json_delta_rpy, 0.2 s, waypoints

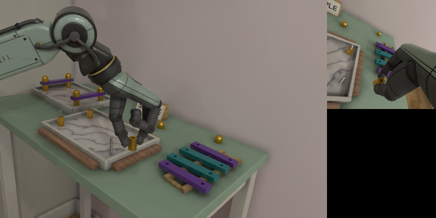R 523 -229 954, 0 -1 -100, 94 -33 1, 4, tips 19 40 148, 21 72 150, 8 54 76, -14 50 68. Camera 153 -648 1228, 70 63 -33, 69 -72 9

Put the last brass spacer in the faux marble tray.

{"arm": {"position": {"x": 0.4, "y": 45.1, "z": 12.9}, "rotation": {"roll": 0.7, "pitch": 0.3, "yaw": 1.5}, "grip": 0.00, "thumb": {"thumb_x": 3.0, "thumb_y": 14.0, "thumb_z": -4.0}, "index": {"index_x": 1.8, "index_y": -12.5, "index_z": -4.1}, "middle": {"middle_x": 0.0, "middle_y": 0.2, "middle_z": -0.5}, "ring": {"ring_x": 0.0, "ring_y": 1.7, "ring_z": -0.5}}}
